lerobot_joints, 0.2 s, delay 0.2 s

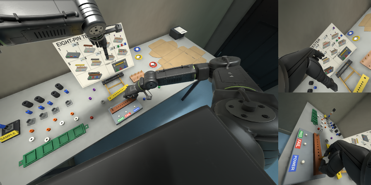R joints 58 55 -92 117 62 -32 -3, 404 -97 871, 3 8 -100, 38 92 8, 5, tips 14 27 90, 15 52 91, 5 37 62, -9 34 55, -18 33 50. L joints 111 10 -106 89 74 -71 84, 566 -47 1121, 0 0 -100, -100 0 0, 81, tips 13 10 103, 18 -89 104, 3 -90 105, -11 -90 102, -24 -88 86. Torso joints 780. Base. Camera 116 -29 1435, 47 -21 -86, -40 -92 0
{"right_j1.pos": 58.0, "right_j2.pos": 55.4, "right_j3.pos": -92.0, "right_j4.pos": 116.9, "right_j5.pos": 62.5, "right_j6.pos": -32.0, "right_j7.pos": -3.1, "right_grip.pos": 6, "right_thumb_x.pos": 14.4, "right_thumb_y.pos": 26.9, "right_thumb_z.pos": 90.1, "right_index_x.pos": 15.1, "right_index_y.pos": 51.6, "right_index_z.pos": 90.9, "right_middle_x.pos": 5.0, "right_middle_y.pos": 36.7, "right_middle_z.pos": 62.1, "right_ring_x.pos": -8.5, "right_ring_y.pos": 34.2, "right_ring_z.pos": 54.9, "right_little_x.pos": -18.1, "right_little_y.pos": 32.5, "right_little_z.pos": 49.6, "left_j1.pos": 111.4, "left_j2.pos": 9.8, "left_j3.pos": -106.4, "left_j4.pos": 88.6, "left_j5.pos": 74.2, "left_j6.pos": -71.3, "left_j7.pos": 83.6, "left_grip.pos": 100, "left_thumb_x.pos": 12.7, "left_thumb_y.pos": 10.3, "left_thumb_z.pos": 103.3, "left_index_x.pos": 17.7, "left_index_y.pos": -89.1, "left_index_z.pos": 104.2, "left_middle_x.pos": 3.3, "left_middle_y.pos": -89.6, "left_middle_z.pos": 105.2, "left_ring_x.pos": -10.5, "left_ring_y.pos": -90.1, "left_ring_z.pos": 102.1, "left_little_x.pos": -23.7, "left_little_y.pos": -87.9, "left_little_z.pos": 85.7, "t1.pos": 780.4, "forward.pos": 0.0, "left.pos": 0.0, "turn_left.pos": 0.0}

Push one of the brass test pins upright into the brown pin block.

{"right_j1.pos": 56.6, "right_j2.pos": 54.5, "right_j3.pos": -92.3, "right_j4.pos": 115.1, "right_j5.pos": 61.5, "right_j6.pos": -30.8, "right_j7.pos": -3.6, "right_grip.pos": 6, "right_thumb_x.pos": 14.5, "right_thumb_y.pos": 26.2, "right_thumb_z.pos": 90.2, "right_index_x.pos": 14.2, "right_index_y.pos": 53.4, "right_index_z.pos": 92.0, "right_middle_x.pos": 4.8, "right_middle_y.pos": 37.0, "right_middle_z.pos": 61.9, "right_ring_x.pos": -8.6, "right_ring_y.pos": 33.4, "right_ring_z.pos": 55.7, "right_little_x.pos": -17.9, "right_little_y.pos": 32.6, "right_little_z.pos": 49.7, "left_j1.pos": 111.3, "left_j2.pos": 9.8, "left_j3.pos": -106.4, "left_j4.pos": 88.4, "left_j5.pos": 74.2, "left_j6.pos": -71.2, "left_j7.pos": 83.6, "left_grip.pos": 100, "left_thumb_x.pos": 12.7, "left_thumb_y.pos": 10.3, "left_thumb_z.pos": 103.3, "left_index_x.pos": 17.7, "left_index_y.pos": -89.1, "left_index_z.pos": 104.2, "left_middle_x.pos": 3.3, "left_middle_y.pos": -89.6, "left_middle_z.pos": 105.2, "left_ring_x.pos": -10.5, "left_ring_y.pos": -90.1, "left_ring_z.pos": 102.1, "left_little_x.pos": -23.7, "left_little_y.pos": -87.9, "left_little_z.pos": 85.7, "t1.pos": 780.3, "forward.pos": -0.2, "left.pos": 0.1, "turn_left.pos": 0.0}
